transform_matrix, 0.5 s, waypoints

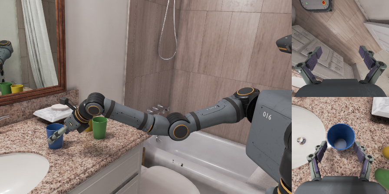R 801 -320 53, 61 -35 -71, -50 -87 0, 81. L 402 337 143, 0 0 -100, 0 100 0, 106. Camera 660 517 484, -22 -93 -29, -98 20 8
right matrix: 0.616 -0.500 0.608 0.801 -0.352 -0.866 -0.355 -0.320 0.704 0.004 -0.710 0.053; gripper: 0.081
left matrix: -1.000 -0.001 -0.001 0.402 -0.001 1.000 -0.001 0.337 0.001 -0.001 -1.000 0.143; gripper: 0.106

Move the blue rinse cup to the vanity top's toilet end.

right matrix: 0.617 -0.500 0.608 0.812 -0.352 -0.866 -0.355 -0.327 0.704 0.005 -0.710 0.041; gripper: 0.074
left matrix: -1.000 -0.001 -0.001 0.401 -0.001 1.000 -0.001 0.337 0.001 -0.001 -1.000 0.143
